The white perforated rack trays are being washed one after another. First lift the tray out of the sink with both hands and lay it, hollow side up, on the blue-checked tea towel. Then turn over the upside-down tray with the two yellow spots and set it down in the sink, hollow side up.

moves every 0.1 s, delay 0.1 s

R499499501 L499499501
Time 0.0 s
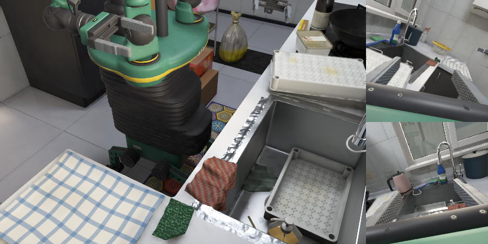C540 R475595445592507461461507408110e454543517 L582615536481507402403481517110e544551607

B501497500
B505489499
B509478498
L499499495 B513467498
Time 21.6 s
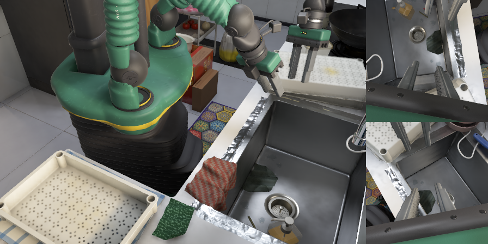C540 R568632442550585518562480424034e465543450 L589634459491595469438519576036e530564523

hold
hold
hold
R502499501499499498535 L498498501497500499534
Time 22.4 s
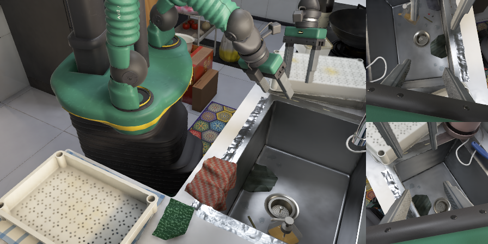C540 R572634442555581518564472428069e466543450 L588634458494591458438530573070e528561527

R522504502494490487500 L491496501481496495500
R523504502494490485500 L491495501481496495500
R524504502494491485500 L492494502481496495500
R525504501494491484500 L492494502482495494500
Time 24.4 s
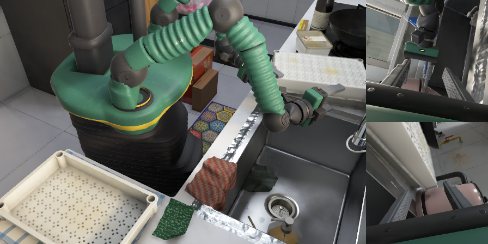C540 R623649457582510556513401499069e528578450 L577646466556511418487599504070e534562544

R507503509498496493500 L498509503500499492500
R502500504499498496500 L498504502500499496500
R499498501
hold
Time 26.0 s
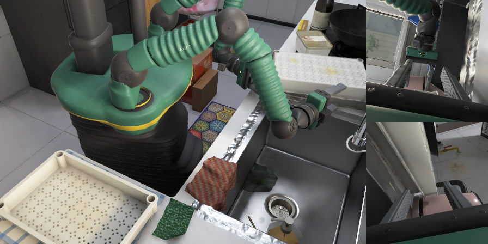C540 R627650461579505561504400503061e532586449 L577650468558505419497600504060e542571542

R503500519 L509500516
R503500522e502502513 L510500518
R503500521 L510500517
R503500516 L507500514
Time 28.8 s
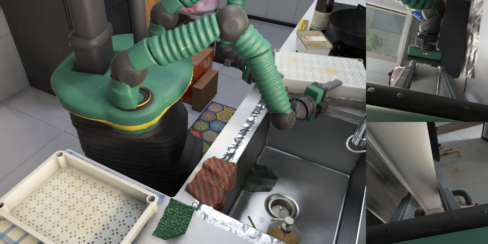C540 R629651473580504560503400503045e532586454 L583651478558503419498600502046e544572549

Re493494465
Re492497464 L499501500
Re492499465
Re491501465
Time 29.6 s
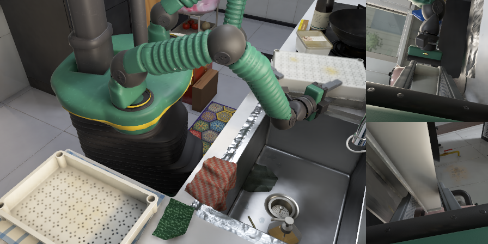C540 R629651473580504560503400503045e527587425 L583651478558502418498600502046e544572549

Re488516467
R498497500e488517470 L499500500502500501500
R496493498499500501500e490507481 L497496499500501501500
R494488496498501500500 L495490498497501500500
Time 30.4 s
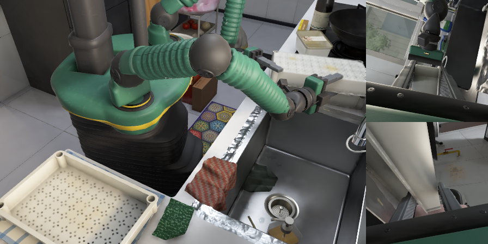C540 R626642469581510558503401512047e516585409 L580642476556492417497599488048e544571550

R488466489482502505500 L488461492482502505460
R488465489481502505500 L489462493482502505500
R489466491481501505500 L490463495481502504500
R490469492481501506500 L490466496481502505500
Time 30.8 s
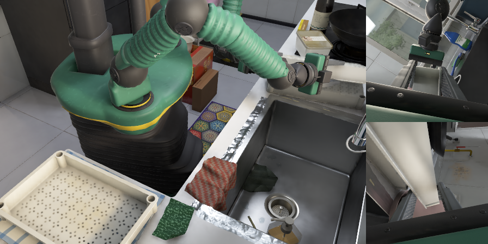C540 R621628464581529550510408537047e504565418 L576627472554475420489592463052e542569551

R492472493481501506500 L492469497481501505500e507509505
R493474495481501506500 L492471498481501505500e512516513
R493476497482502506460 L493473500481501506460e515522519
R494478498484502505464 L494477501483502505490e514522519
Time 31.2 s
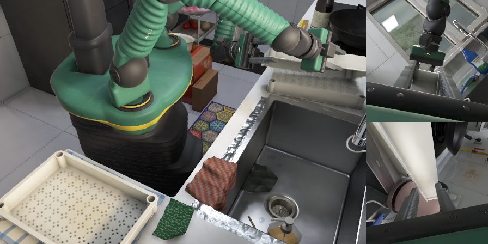C540 R617617461579549538518423561036e493552431 L573614471556457429482577439045e544572553

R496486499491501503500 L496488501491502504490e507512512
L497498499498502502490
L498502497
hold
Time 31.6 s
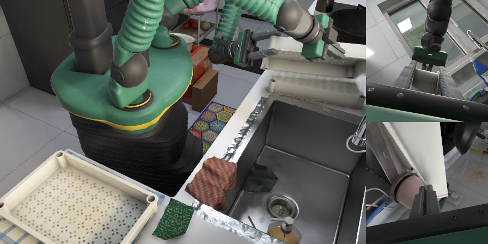C540 R616613460577556530522432569003e490549441 L572609472557449435481568429046e548579558

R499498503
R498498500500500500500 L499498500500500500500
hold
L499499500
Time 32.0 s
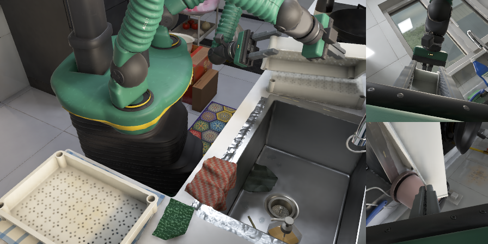C540 R616613459577556530523432570002e490548441 L572608472557449436481568429046e549579557

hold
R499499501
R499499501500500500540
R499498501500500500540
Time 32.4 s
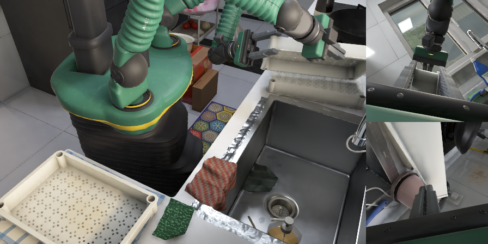C540 R616613459577556530522432569002e490549441 L572609472557449436481568429046e549579558

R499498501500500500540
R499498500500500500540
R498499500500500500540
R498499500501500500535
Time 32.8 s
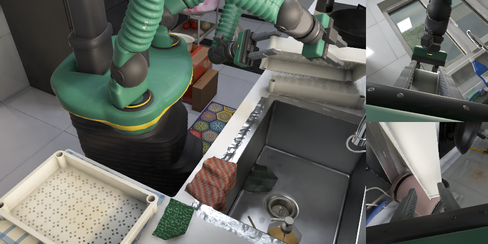C540 R616613459577556530522432570052e490549441 L572609472557449435480568429045e548579558

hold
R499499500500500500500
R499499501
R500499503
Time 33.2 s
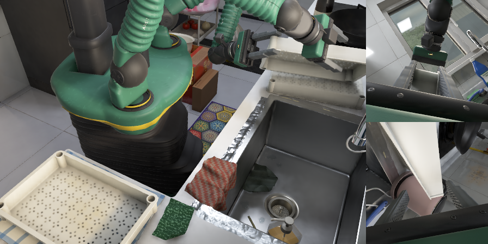C540 R616613459577556530523431569080e490549441 L572609472557449435480568429045e548579558

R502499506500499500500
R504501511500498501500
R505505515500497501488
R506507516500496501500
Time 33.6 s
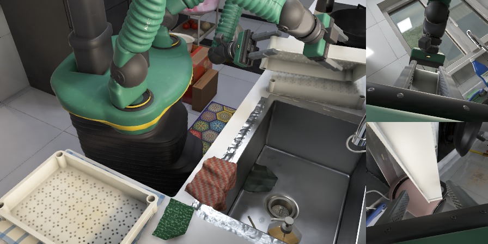C540 R618614463576557532522432570080e491549441 L572609472557449435480568429045e548579558

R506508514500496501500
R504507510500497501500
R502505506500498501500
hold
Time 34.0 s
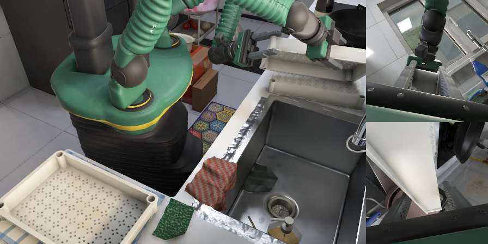C540 R620618468573558536520432571068e496551441 L572609472557449435481568429045e548579558

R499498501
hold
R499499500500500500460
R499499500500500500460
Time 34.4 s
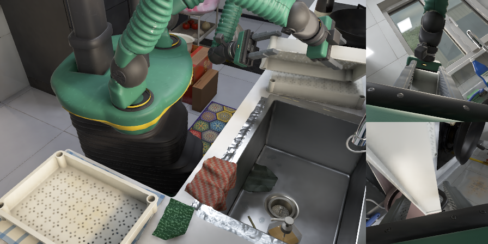C540 R621618469573558536519432571068e497552441 L572609472557449435481568429045e548579558

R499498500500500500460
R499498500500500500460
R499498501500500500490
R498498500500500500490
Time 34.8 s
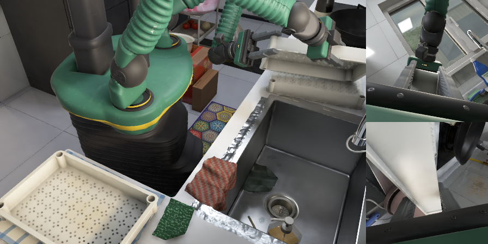C540 R621618468573558536519432571045e497552441 L572609472557449436481568429045e548579558

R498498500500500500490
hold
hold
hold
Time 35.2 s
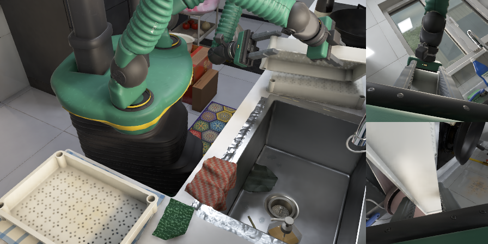C540 R621618468573558536519432571045e497552441 L572609472557449436481568429045e549579558

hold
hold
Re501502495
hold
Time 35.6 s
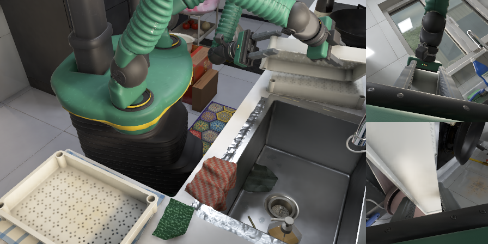C540 R621618468573558536519432571045e497552441 L572609472557449436481568429045e549579558

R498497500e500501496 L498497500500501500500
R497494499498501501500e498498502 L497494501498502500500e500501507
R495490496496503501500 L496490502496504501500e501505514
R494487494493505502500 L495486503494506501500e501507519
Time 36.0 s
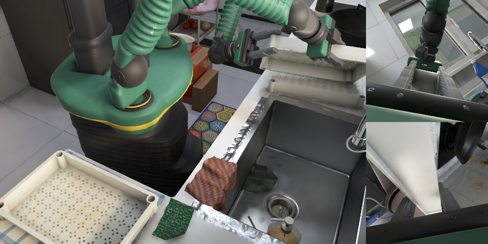C540 R620617468573559534520434572045e496552440 L572607472557448436480566428045e548579559

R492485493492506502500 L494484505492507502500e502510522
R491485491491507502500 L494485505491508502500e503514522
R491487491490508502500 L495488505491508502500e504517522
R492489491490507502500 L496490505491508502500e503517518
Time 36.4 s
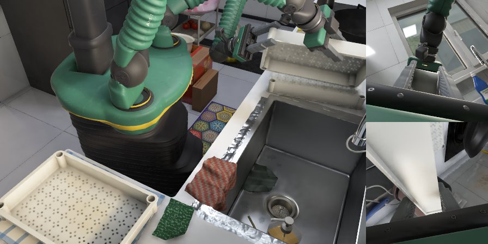C540 R617612464573565519529444577045e492548448 L570602474552441438471556423045e550584567

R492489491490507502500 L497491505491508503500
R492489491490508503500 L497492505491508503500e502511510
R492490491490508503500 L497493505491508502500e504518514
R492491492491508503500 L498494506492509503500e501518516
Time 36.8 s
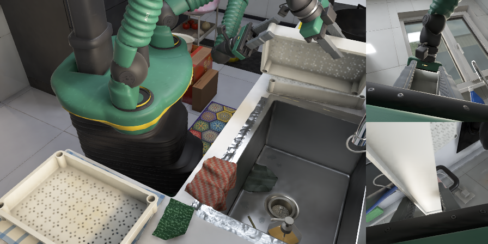C540 R615608460572569502539457581045e488547454 L569598477548434442461543419045e551591573

R492493493492508504500 L500494508493509503500
R493494495493509504500 L501495509493509504500
R493495495493509505500 L502495510494510505500
R494495496493509505500 L504496511494510505500
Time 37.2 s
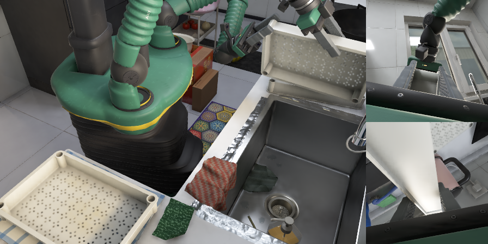C540 R612606457568572484552469580045e488547458 L570596480544430444449531420045e551596578

R494496497494510505500 L505497511495510505500
R494496497494509505500e514505505 L506497511495510505500
R494496497494510505500e516506503 L506498510495510505500
R494497497494510505500e517508504 L507499510495510505500
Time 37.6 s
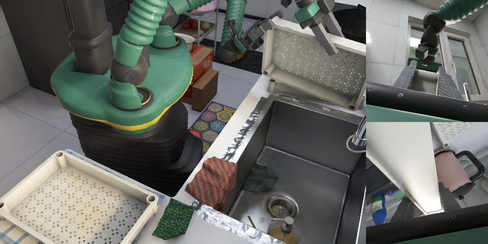C540 R610605455559574468565480574045e492549462 L572595486541427445435520426045e549596584

R495498497495510505500e518510506 L508499509496510505500
R495500497496510505500e520512507 L510500509497511505500
R495501498496510505500e522513507 L510501509497511505500
R496502498496511505500e523515507 L512502509497511505500
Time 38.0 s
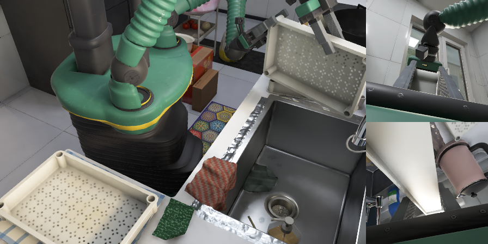C540 R609606454548575454576490564045e499553464 L577596490537426444424510436045e546597588

R496502498496511505500e524516507 L512502508498511505500
R496502498497511505500 L513502507498511505500
R495502497497510505500 L512503506498511505500
R496503498497510505500 L512504505498511504500
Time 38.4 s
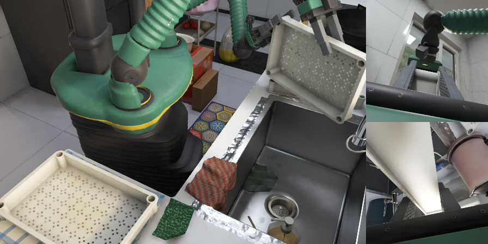C540 R607607453534575444586498551045e508559467 L583597494533426442414501449045e544597591

R497505498497509505500e522523506 L511505504498509504500
R497507499498507504500e519520503 L508507503499507503500
R496507499499505503500e513515502 L505507501499506502500
R497505499499503502500 L502504500
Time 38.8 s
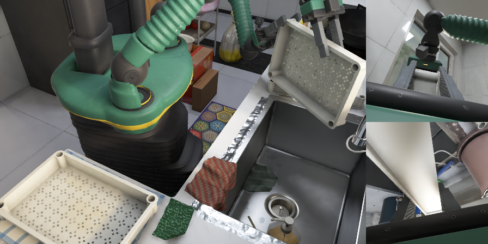C540 R607610452523575438592505540045e516566469 L588600497530426440409495460045e545599592

R498503500 L500501499
hold
hold
hold
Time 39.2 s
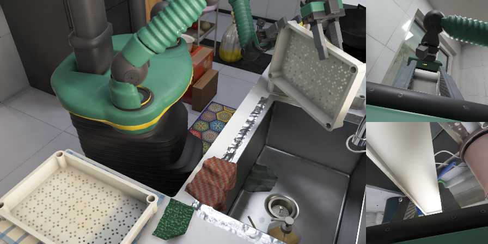C540 R607611452521575437592506538045e518568470 L588601497530426440408494462045e545600592

R498500500500500500525 L499500499
R498498500
R498492501500499500500
R498484502502498500500
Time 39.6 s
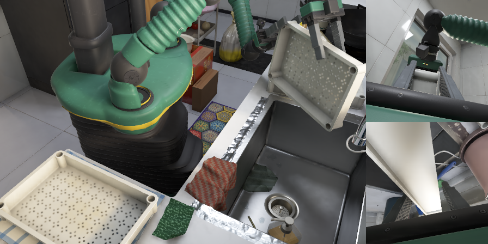C540 R606610452521575438592506538069e518568470 L588601497530426440408494462045e545600592

R494472503505496500500
R487466502507494500500 L498500499500500499500
R476473496509493501500
R465484490511492503500
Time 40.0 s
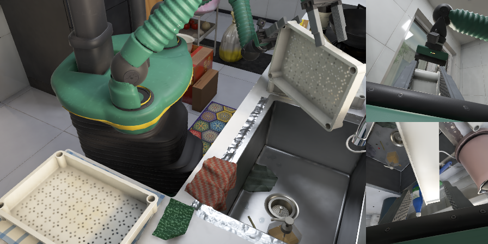C540 R603599454526580445589502545070e514564468 L588601497530426440408494462045e545600592

R459496485513491504500
R460507485514491503500
R472518487515492500500
R485527491517493498500
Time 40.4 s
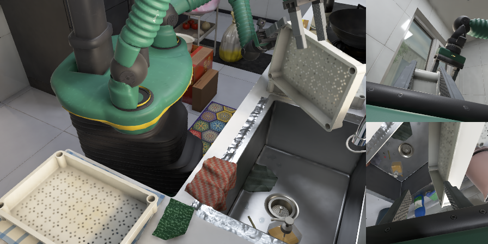C540 R587600448529589464582496556070e494549457 L588601496529426439408494462045e545600592

R495533493518494496500
R500535495518494495500
R502534495518494494500
R502531495517494492500
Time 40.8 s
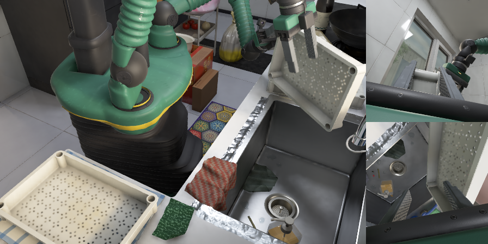C540 R586615446537593490576476561070e483545452 L588601496530426439408494462045e545600592

R502527496516494490500
R502523497516495489500
R503521497515495488500
R503520497515495487500
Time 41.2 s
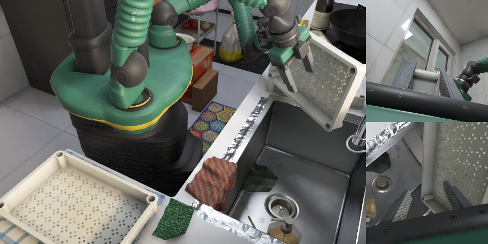C540 R587626444549586515566452558070e480545449 L588601496530426439408494462045e545600592

R502519497515495487500
R502518497514495487482
R502518498514495487500
R502518498515495487500
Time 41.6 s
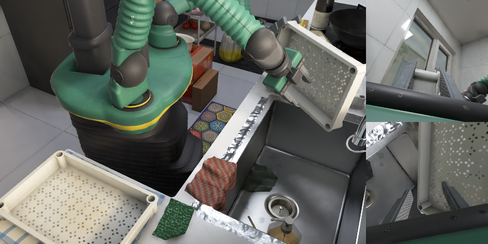C540 R588635443562570535551430550056e482546443 L588601496530426439408494462045e545600592

R502518497515495487500
R502517496515495486500
R502516497515495486500
R501516497514495486500
